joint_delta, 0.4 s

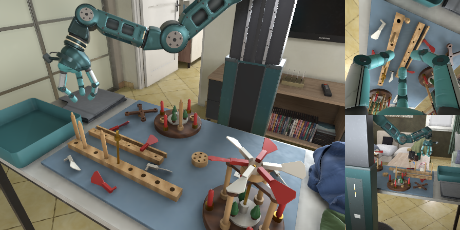R joints 53 43 68 26 -80 140, 461 -422 233, -1 0 -100, -98 18 1, 38, tips 0 -28 152, 24 14 152, -23 14 152. Torso joints 777. Base. Camera 892 179 566, -74 -43 -52, -51 86 1

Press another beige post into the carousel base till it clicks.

R495505484496510499501t500499500i501500500m500500500 B520500500
